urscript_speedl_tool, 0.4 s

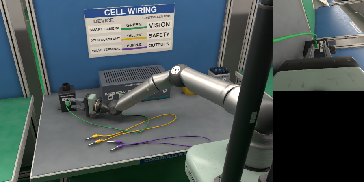R -328 690 1098, -97 2 24, -1 -100 2, 28. Base. Camera 1558, -1 49 87, 100 1 0

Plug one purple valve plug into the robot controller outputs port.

speedl(in_tool([0.051, 0.078, -0.110, 0.05, 0.28, -0.34]), a=5)
rq_move(184)
set_base([0.000, 0.000, 0.000])
